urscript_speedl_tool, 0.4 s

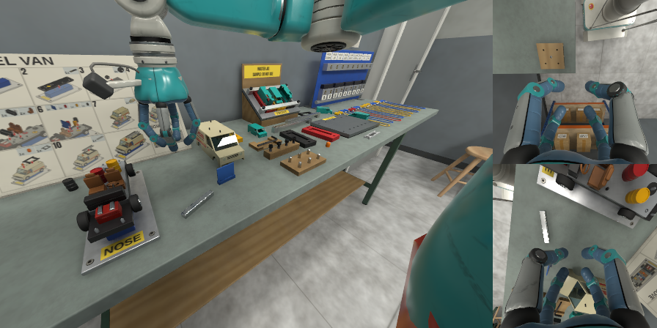R -142 132 302, -2 100 1, -22 -2 98, 31, tips 0 -22 123, 22 0 123, 0 22 123, -22 0 123. L -392 11 -60, 0 100 0, 98 0 -19, 44, tips 0 29 123, 29 0 123, 0 -28 123, -29 0 123. Base. Head -41 32. Camera 251, 0 53 85, 100 0 0

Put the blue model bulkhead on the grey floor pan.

speedl(in_tool([-0.185, 0.006, 0.044, 0.02, -0.02, 0.58]), a=5) # right
rq_move(191) # right
set_thumb([0.000, 0.000, 0.000]) # right
set_index([0.000, 0.000, 0.000]) # right
set_middle([0.000, 0.000, 0.000]) # right
set_ring([0.000, 0.000, 0.000]) # right
speedl(in_tool([0.000, 0.000, 0.000, 0.00, 0.00, 0.00]), a=5) # left
rq_move(166) # left
set_thumb([0.000, 0.000, 0.000]) # left
set_index([0.000, 0.000, 0.000]) # left
set_middle([0.000, 0.000, 0.000]) # left
set_ring([0.000, 0.000, 0.000]) # left
set_base([0.000, 0.000, 0.000])
set_head([0.00, 0.00])
